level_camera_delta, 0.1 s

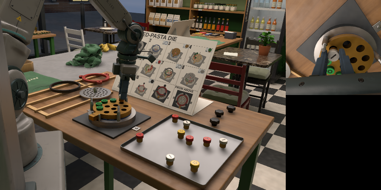R -61 355 911, -11 99 -3, 27 0 -96, 22. Base. Camera 437, 1 36 93, 100 -3 0

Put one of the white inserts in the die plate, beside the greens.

R500501500500500500478
